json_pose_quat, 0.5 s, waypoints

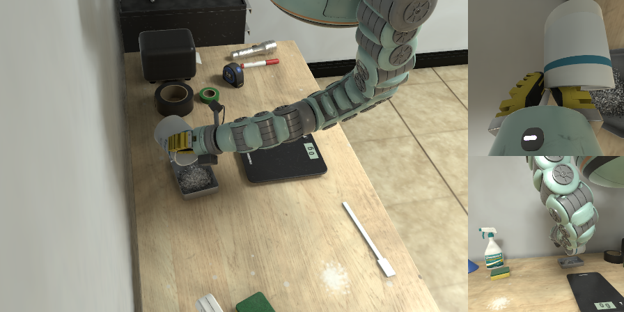R 112 -364 131, -42 -78 -46, -36 61 -70, 1. Camera 882 -419 900, -67 17 -72, 20 98 4
{"arm": {"position": [0.112, -0.364, 0.131], "rotation": [0.282, 0.070, -0.852, 0.434], "gripper": 0.001}}

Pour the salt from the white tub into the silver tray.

{"arm": {"position": [0.179, -0.353, 0.158], "rotation": [0.040, -0.019, -0.942, 0.333], "gripper": 0.000}}
